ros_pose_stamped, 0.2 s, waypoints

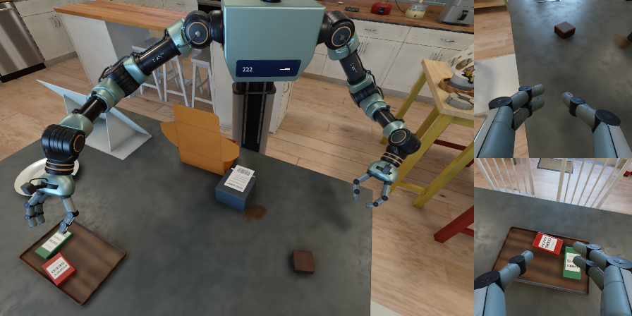R 553 -653 910, 57 -28 -77, -32 -94 10, 59, tips 0 -39 145, 12 38 146, -12 38 146. L 499 301 846, 46 -54 -71, -77 -64 -1, 25, tips 0 21 145, 12 -20 147, -12 -20 147. Base. Camera 905 -195 1469, -71 9 -69, 9 100 3
right_pose: {position: {x: 0.5534, y: -0.6530, z: 0.9100}, orientation: {x: 0.932, y: -0.136, z: 0.321, w: 0.102}}
right_gripper: {position: 0.0595}
right_thumb: {thumb_x: 0.0000, thumb_y: -0.0387, thumb_z: 0.1455}
right_index: {index_x: 0.0115, index_y: 0.0376, index_z: 0.1463}
right_middle: {middle_x: -0.0115, middle_y: 0.0381, middle_z: 0.1462}
left_pose: {position: {x: 0.4993, y: 0.3007, z: 0.8464}, orientation: {x: 0.836, y: -0.391, z: 0.349, w: 0.160}}
left_gripper: {position: 0.0246}
left_thumb: {thumb_x: 0.0000, thumb_y: 0.0214, thumb_z: 0.1453}
left_index: {index_x: 0.0115, index_y: -0.0203, index_z: 0.1469}
left_middle: {middle_x: -0.0115, middle_y: -0.0203, middle_z: 0.1469}
base: {forward: 0.0000, left: 0.0000, turn_left: 0.000}

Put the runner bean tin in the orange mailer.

right_pose: {position: {x: 0.5304, y: -0.7051, z: 0.8600}, orientation: {x: 0.907, y: -0.163, z: 0.369, w: 0.123}}
right_gripper: {position: 0.0601}
right_thumb: {thumb_x: 0.0000, thumb_y: -0.0390, thumb_z: 0.1455}
right_index: {index_x: 0.0115, index_y: 0.0368, index_z: 0.1467}
right_middle: {middle_x: -0.0115, middle_y: 0.0384, middle_z: 0.1463}
left_pose: {position: {x: 0.4997, y: 0.3004, z: 0.8463}, orientation: {x: 0.838, y: -0.389, z: 0.349, w: 0.156}}
left_gripper: {position: 0.0243}
left_thumb: {thumb_x: 0.0000, thumb_y: 0.0220, thumb_z: 0.1454}
left_index: {index_x: 0.0115, index_y: -0.0201, index_z: 0.1470}
left_middle: {middle_x: -0.0115, middle_y: -0.0201, middle_z: 0.1470}
base: {forward: -0.0003, left: 0.0002, turn_left: 0.000}
